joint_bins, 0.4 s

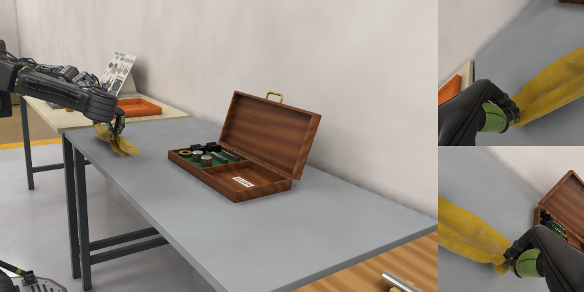R joints 70 30 -83 119 36 -96 88, 450 -67 91, 0 0 -100, 100 -10 0, 0, tips 13 42 125, 22 52 126, 2 49 126, -12 47 121, -28 49 109. L joints 63 52 -75 123 38 -80 71, 460 175 82, -1 0 -100, -100 0 1, 0, tips 16 -41 125, 22 -53 126, 5 -51 125, -12 -47 122, -28 -49 109. Torso joints 452. Base. Camera -63 -1556 522, 53 79 -29, 84 -55 4

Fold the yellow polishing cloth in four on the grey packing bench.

143 127 142 112 148 134 103 0 128 128 128 128 128 128 128 128 128 128 128 128 128 128 128 146 123 140 116 152 119 113 0 128 128 128 128 128 128 128 128 128 128 128 128 128 128 128 128 128 128 128
